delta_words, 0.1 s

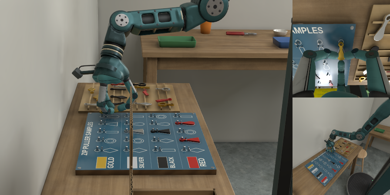R -81 473 1244, 9 100 0, 47 -4 88, 17, tips 0 -17 137, 14 8 137, -15 9 136. Base. Camera 1302, 1 33 95, 100 -2 0

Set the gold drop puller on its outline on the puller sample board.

R down 8 near 1 close 6t500502498i497497498m502499499 B500500500
